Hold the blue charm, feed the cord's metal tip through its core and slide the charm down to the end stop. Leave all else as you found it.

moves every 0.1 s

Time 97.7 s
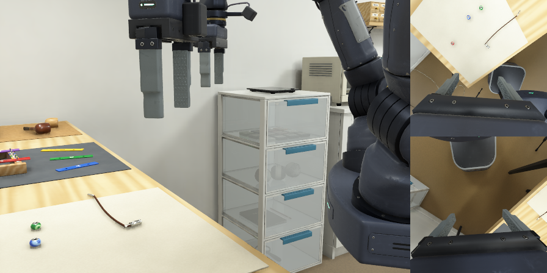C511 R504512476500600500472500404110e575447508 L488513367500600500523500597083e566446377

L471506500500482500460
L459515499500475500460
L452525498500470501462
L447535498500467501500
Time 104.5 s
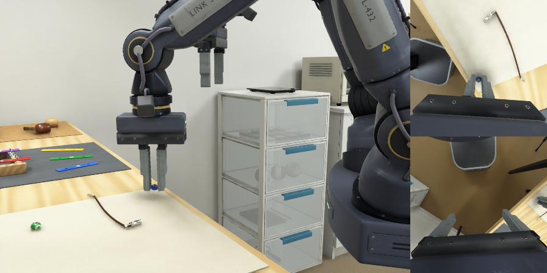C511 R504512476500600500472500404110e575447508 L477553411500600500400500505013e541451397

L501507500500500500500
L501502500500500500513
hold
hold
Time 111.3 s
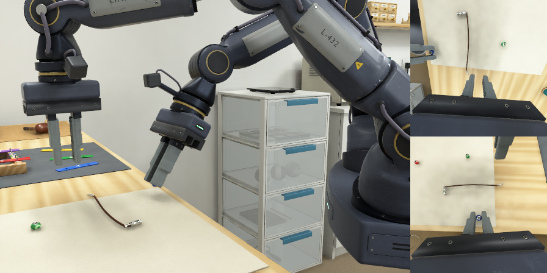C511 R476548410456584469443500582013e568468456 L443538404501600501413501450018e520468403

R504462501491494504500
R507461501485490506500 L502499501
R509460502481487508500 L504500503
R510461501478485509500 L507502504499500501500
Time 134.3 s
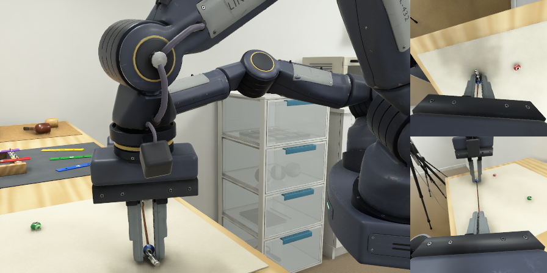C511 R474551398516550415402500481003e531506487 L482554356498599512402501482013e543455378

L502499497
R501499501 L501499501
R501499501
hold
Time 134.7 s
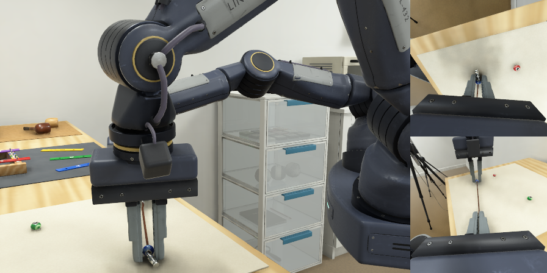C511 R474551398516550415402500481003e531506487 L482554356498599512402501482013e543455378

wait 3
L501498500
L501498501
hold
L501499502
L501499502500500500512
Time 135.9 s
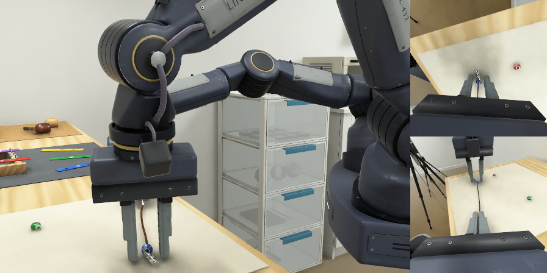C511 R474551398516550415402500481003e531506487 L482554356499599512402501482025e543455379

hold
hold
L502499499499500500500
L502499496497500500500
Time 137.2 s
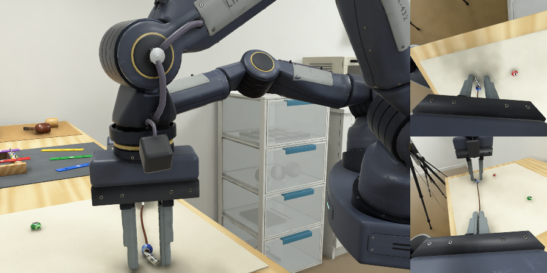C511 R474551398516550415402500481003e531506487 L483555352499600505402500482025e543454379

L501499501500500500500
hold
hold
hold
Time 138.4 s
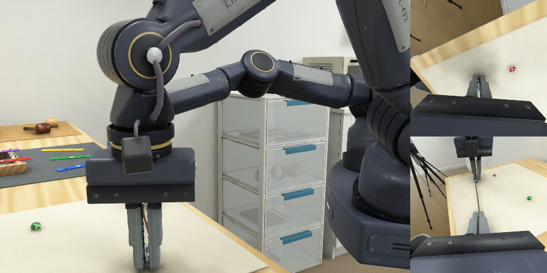C511 R474551398516550415402500481003e531506487 L482555351500600505400500497006e543455378

L501499503
hold
L501498501500500500518
hold
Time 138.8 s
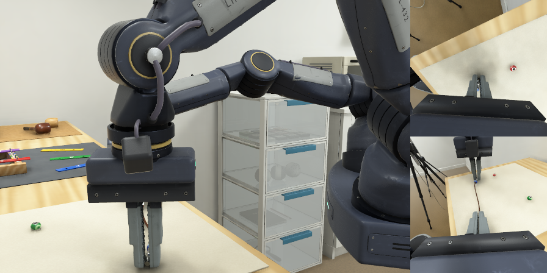C511 R474551398516550415402500481003e531506487 L482555352500600505400500497006e543455379

hold
hold
hold
hold
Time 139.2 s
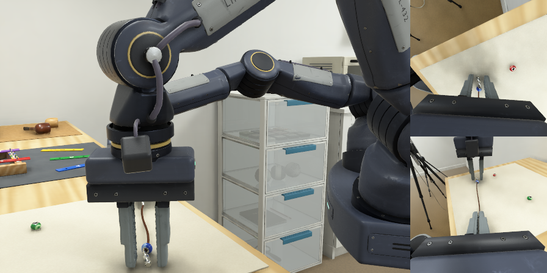C511 R474551398516550415402500481003e531506487 L482555352500600505400500497024e543455379

L501499502500499500500
L501499504501497500500
L501499507503493500500
L501498509505490500500
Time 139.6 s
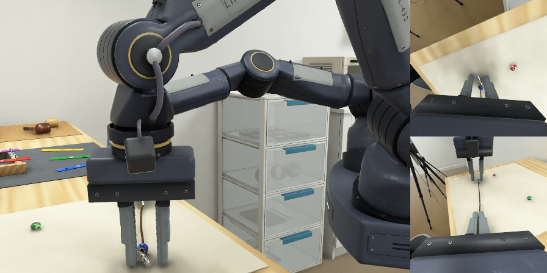C511 R474551398516550415402500481003e531506487 L482555354500600507400500492024e543455379

L501498509504490500500
L501499506503493501500
L501499504
hold
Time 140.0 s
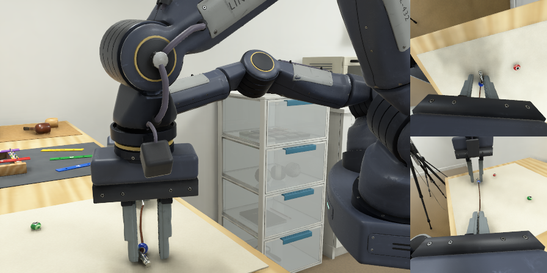C511 R474551398516550415402500481003e531506487 L482554356498599512402500482024e543454379

hold
hold
hold
hold
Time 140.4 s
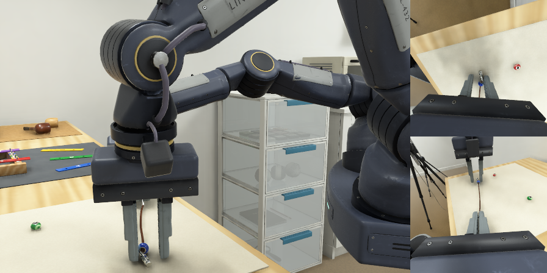C511 R474551398516550415402500481003e531506487 L482554356498599512402500482024e543454379

L500499500500504500500
L498499500500508500500
L497499503500511500500
L497499506500512500500
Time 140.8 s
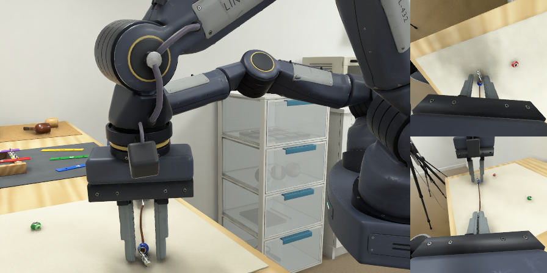C511 R474551398516550415402500481003e531506487 L481554356499599512400500492024e542455378

L497499509500508500500
L498499509
L500499507
hold
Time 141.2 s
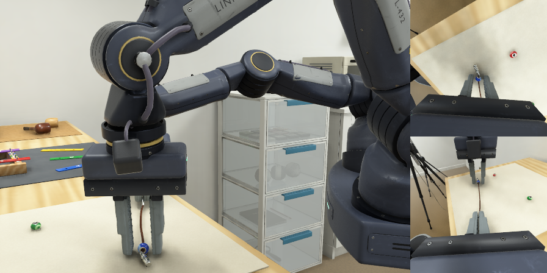C511 R474551398516550415402500481003e531506487 L480554360500599512400500499024e542455379

L501499501
L501499501500500500486
hold
hold
hold
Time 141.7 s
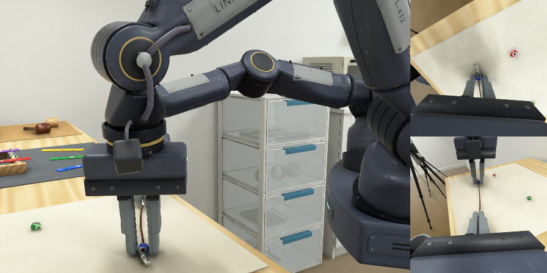C511 R474551398516550415402500481003e531506487 L480554360500599512400500499013e542455379

L501499500
hold
hold
L501499500500501500500
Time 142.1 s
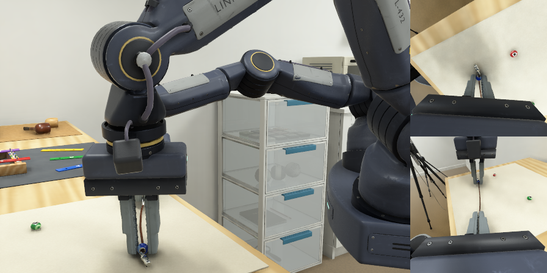C511 R474551398516550415402500481003e531506487 L480554360500599512400500499013e542455379

L501499500500503500500
L500498499500505500500
L500498498499506500500
L500498499499505500500
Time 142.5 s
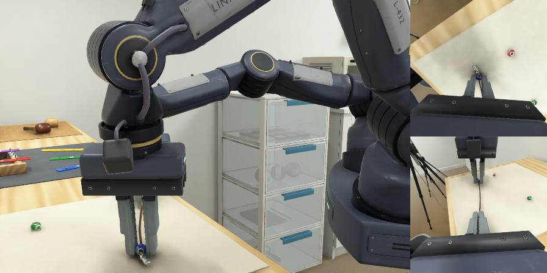C511 R474551398516550415402500481003e531506487 L480554359501599512400501506013e541456379

hold
L501498501500501500500
hold
hold
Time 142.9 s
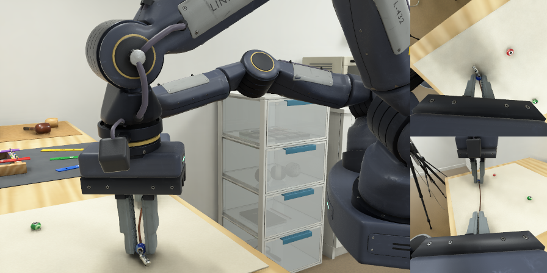C511 R474551398516550415402500481003e531506487 L480554359502599512400501508013e541456379

hold
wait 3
L500498500
L500497499
hold
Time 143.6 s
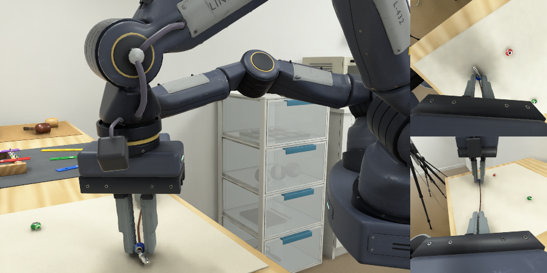C511 R474551398516550415402500481003e531506487 L479554359502599512400501508013e541456379

L501498498
L501498498
L501498498
L501499499
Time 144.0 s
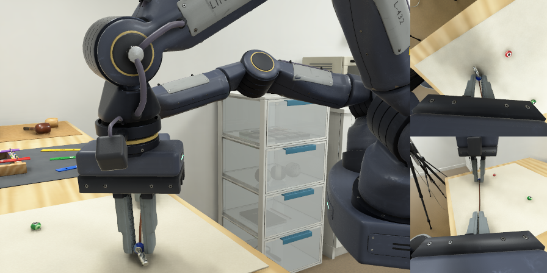C511 R474551398516550415402500481003e531506487 L479553358502599512400501508013e541456378

L501499499
L501499499
hold
hold
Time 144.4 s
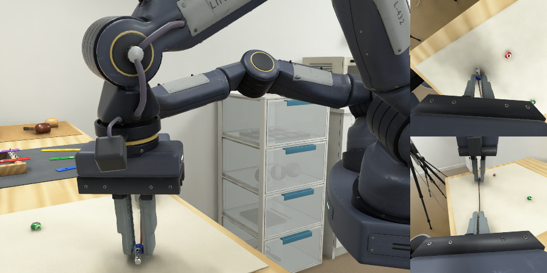C511 R474551398516550415402500481003e531506487 L479553357502599512400501508013e541456378

hold
hold
hold
hold
hold
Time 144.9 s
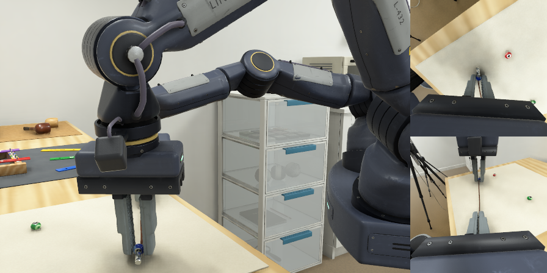C511 R474551398516550415402500481003e531506487 L479553357502599512400501508013e541456378

L501499500500497501500
L501500500500493501500
L501500499500487500500
L501501498500482500500
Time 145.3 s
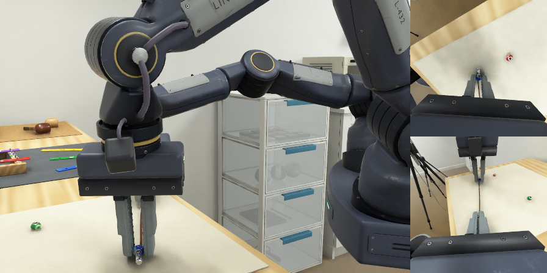C511 R474551398516550415402500481003e531506487 L479554357500599512400500497013e541456379

L501501498500482500500
L501500499500487500500
L501499498500492500500
hold
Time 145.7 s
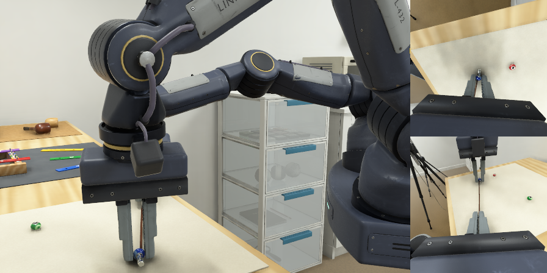C511 R474551398516550415402500481003e531506487 L479554356498599512403501477013e541456379

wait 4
L501499500
hold
hold
R502499500
hold
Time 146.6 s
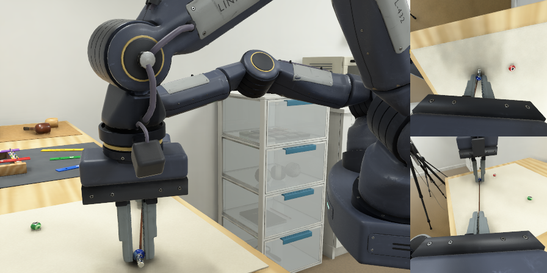C511 R474551397516550415402500481003e531506487 L479554356498599512403501477013e541456379

hold
R501499500500500500528 L501499500500500500521
hold
hold
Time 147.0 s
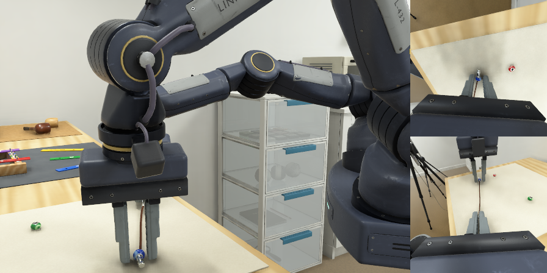C511 R474551397516550415402500481011e531506487 L479554355498599512403501476027e541456379

hold
hold
hold
R501498501
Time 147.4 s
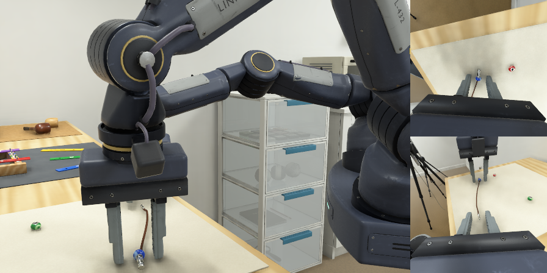C511 R474551397516550415402500481031e531506487 L479554355498599512403501476035e541456379

R501496502 L501496501
R501492504 L501492501
R500485510 L501484501
R499478515500500500529 L502476501500500500526
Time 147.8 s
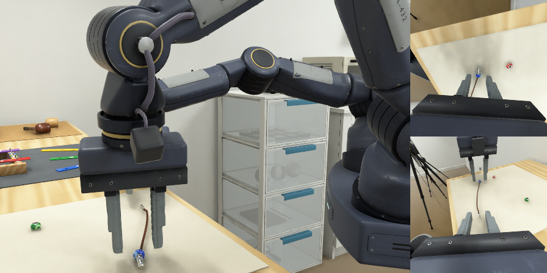C511 R473547400516550415402500482031e531504488 L479550356498599512403501476035e542455379

R498473518 L502471501
R499473517 L501471501
R499477515 L501475500
R499482512 L501481500
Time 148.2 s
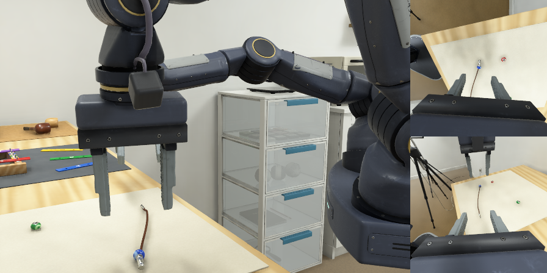C511 R472537407516550415402500482059e532498493 L479539355498599512403501476061e547452380

R500489507 L501489501
R501495503 L501495501
hold
hold
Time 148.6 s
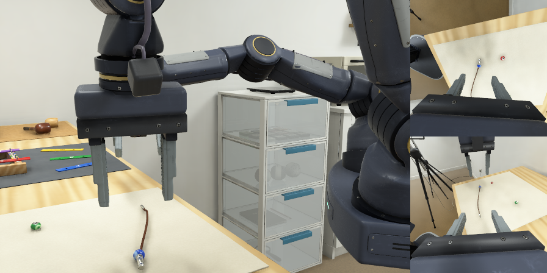C511 R472535408516550415402500481060e532496493 L479537356498599512403501477061e547452380

hold
hold
hold
hold
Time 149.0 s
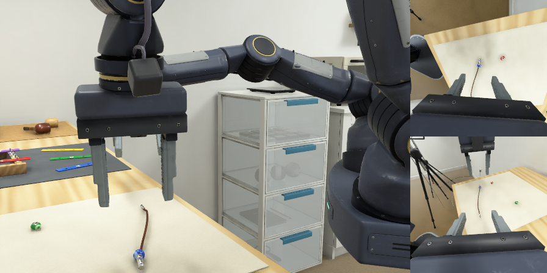C511 R472535408516550415402500481060e532497493 L479537356498599512403501477061e547452380

hold
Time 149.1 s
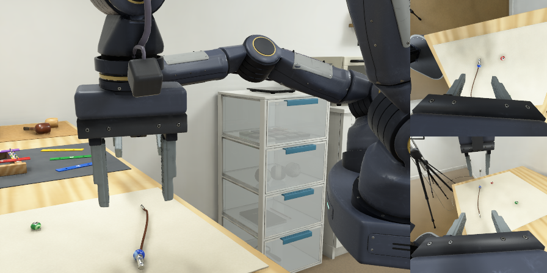C511 R472535408516550415402500481060e532497493 L479537356498599512403501477061e547452380

R501499501
done
